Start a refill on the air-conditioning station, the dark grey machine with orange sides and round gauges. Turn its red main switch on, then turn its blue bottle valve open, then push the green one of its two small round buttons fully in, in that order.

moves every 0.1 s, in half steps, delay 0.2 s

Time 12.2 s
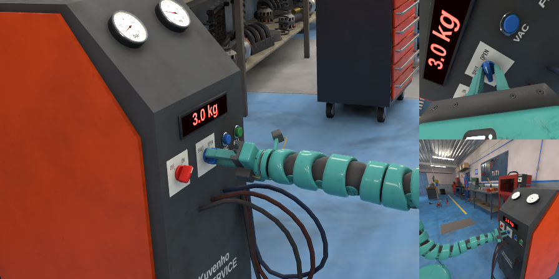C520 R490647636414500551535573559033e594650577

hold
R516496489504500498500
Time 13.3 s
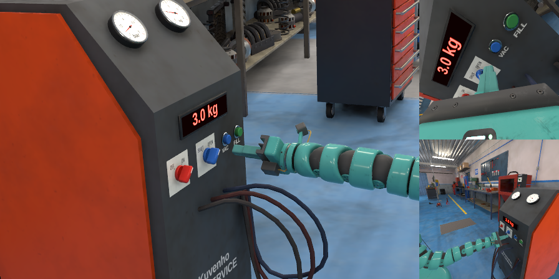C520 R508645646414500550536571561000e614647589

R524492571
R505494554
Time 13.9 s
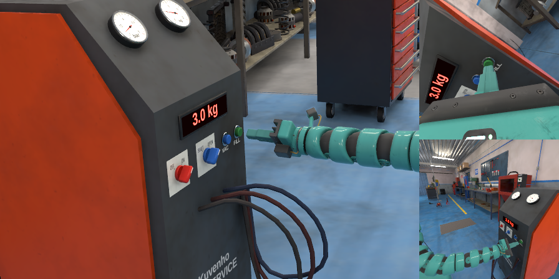C520 R513644667414500550535571561000e613639602

R477498510
R476498512
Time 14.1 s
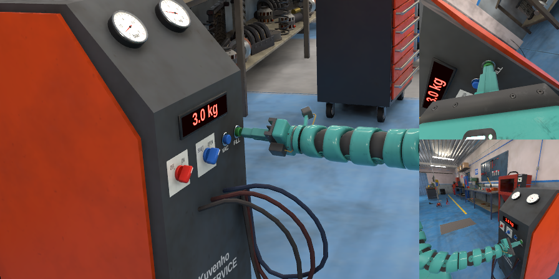C520 R510644668414500550535571561000e610638603

R479498512
hold
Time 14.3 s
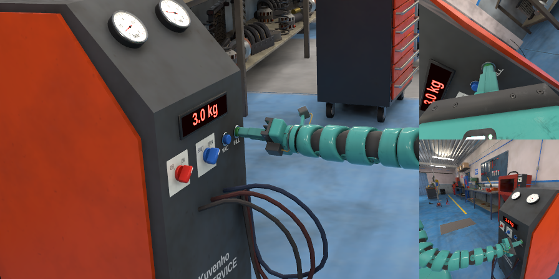C520 R509644669414500551535571561000e609638603

hold
R497498500
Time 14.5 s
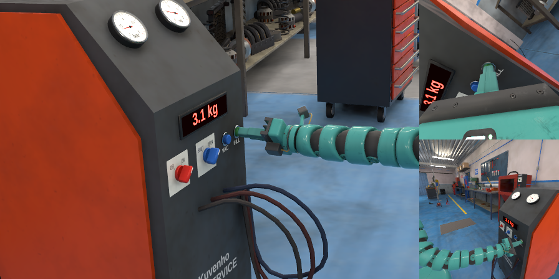C520 R509644669414500550535571561000e609638603

R516498489500502500540
R542498474500502500540
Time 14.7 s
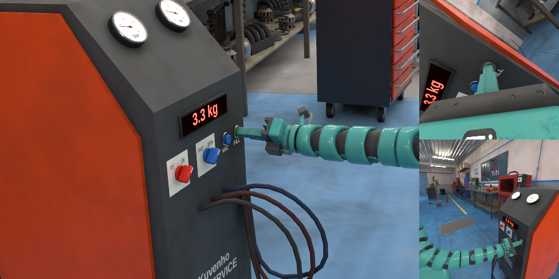C520 R509644669414500550535571561000e609638603

R561498463500500500540
R570498457500500500540
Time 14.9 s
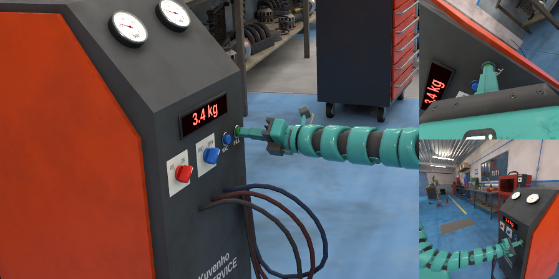C520 R511644668414500551536571561000e614639602

R564494458502498501540
R554498465500498500540
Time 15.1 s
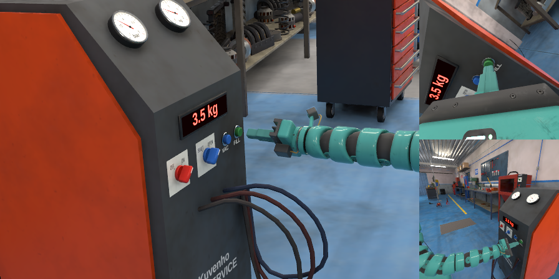C520 R518644664414500551536571561012e622641599

R538498476500500500540
R521500486500500500540
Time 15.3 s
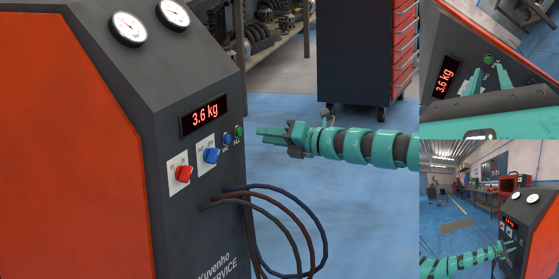C520 R525644660414500551536571561051e628642597

R508500493502500501528
hold
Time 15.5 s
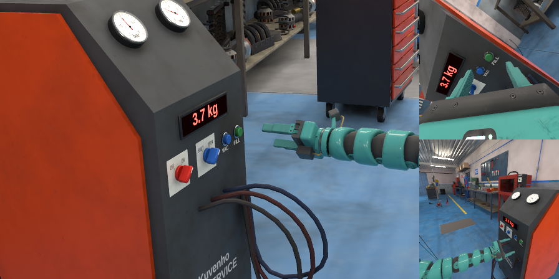C520 R528644658414500551536571560091e631642595

hold
hold
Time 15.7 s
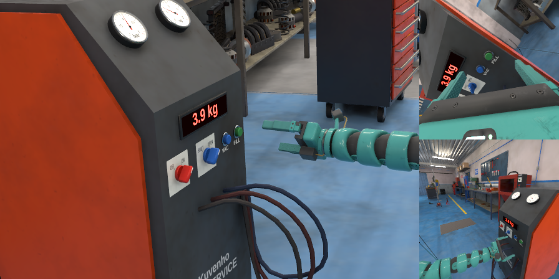C520 R528644657414500551536571561109e631643595

hold
R501498498
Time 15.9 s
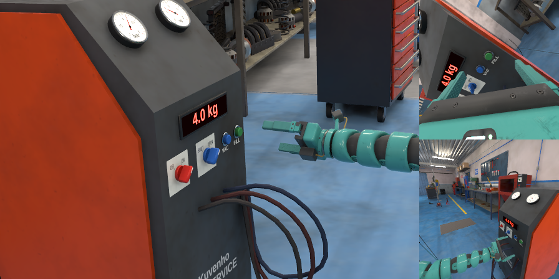C520 R528644657414500551536571561109e631643595

hold
hold
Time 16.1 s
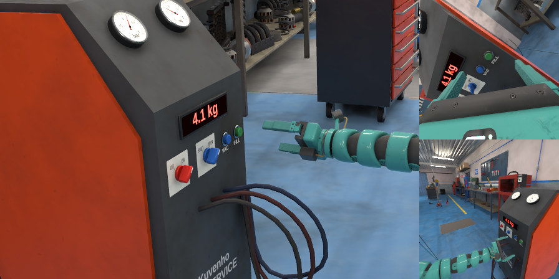C520 R528644657414500551536571561109e631643595

hold
hold
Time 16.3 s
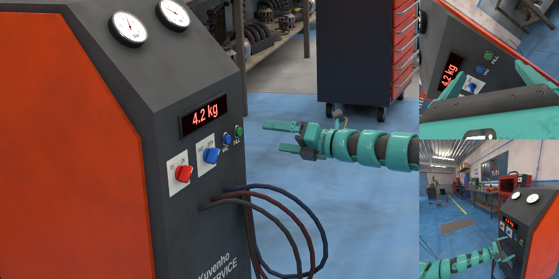C520 R528644657414500551536571561109e631643595

hold
hold
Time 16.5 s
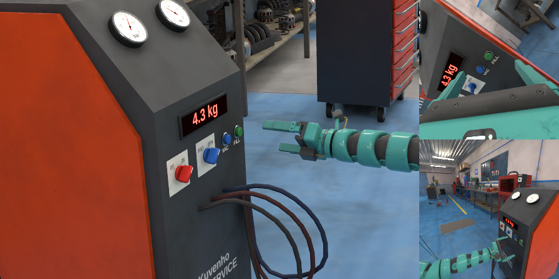C520 R528644657414500551536571561109e631643595

hold
hold
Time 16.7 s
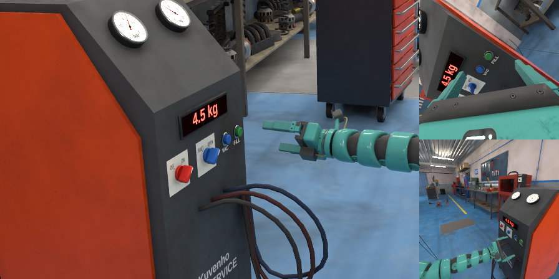C520 R528644657414500551536571561109e631643595

hold
hold
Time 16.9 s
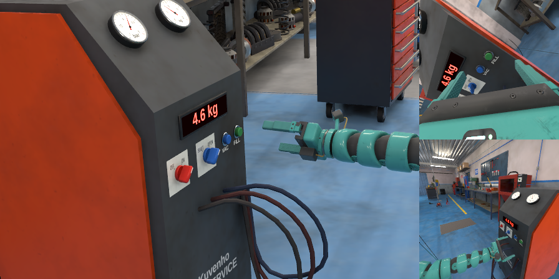C520 R528644657414500551536571561109e631643595

hold
hold
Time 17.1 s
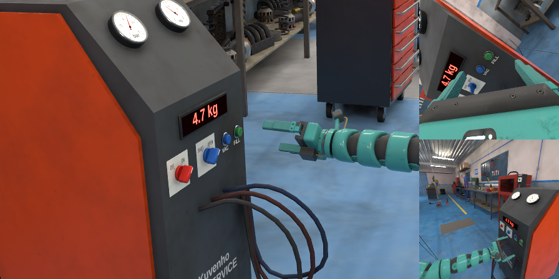C520 R528644657414500551536571561109e631643595

done
